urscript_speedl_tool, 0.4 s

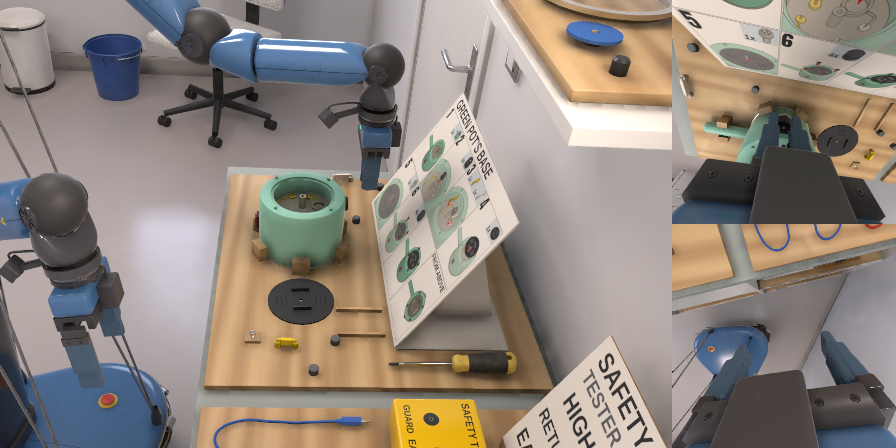R -258 723 672, 17 98 -11, 1 -11 -99, 94. L 112 712 1121, 0 100 0, 5 0 -100, 16. Base. Camera 870, 4 59 81, 100 -7 0

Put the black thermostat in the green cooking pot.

speedl(in_tool([0.000, 0.000, 0.000, 0.00, 0.00, 0.00]), a=5) # right
rq_move(0) # right
speedl(in_tool([-0.159, 0.015, -0.023, 0.00, 0.00, 0.00]), a=5) # left
rq_move(255) # left
set_base([0.000, 0.000, 0.000])
